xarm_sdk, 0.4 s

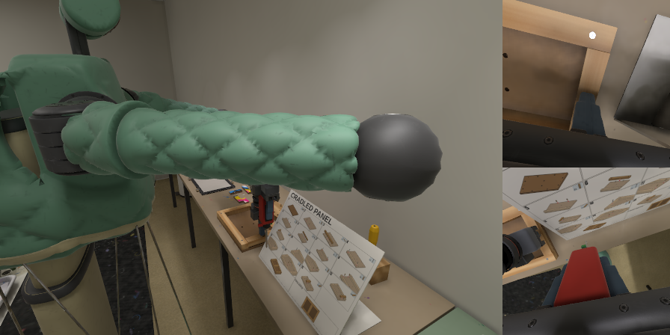R 527 -79 1046, -1 0 -100, 2 -100 0, 42. L 564 74 857, 0 0 -100, 15 -99 -1, 0. Base. Camera 250 -824 1515, 27 89 -36, 95 -31 -3
right.set_servo_cartesian([527.5, -79.5, 1046.2, -179.9, 0.4, 1.3])
right.set_gripper_position(323)
left.set_servo_cartesian([564.0, 73.6, 857.1, -179.7, 0.0, 8.6])
left.set_gripper_position(0)
base.move(0.0, 0.0, 0.0)

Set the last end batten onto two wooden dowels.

right.set_servo_cartesian([524.9, -79.2, 1049.4, -179.9, 0.3, 1.4])
right.set_gripper_position(246)
left.set_servo_cartesian([604.5, 80.0, 857.5, -179.7, 0.0, 8.6])
left.set_gripper_position(1)
base.move(0.0, 0.1, 0.0)
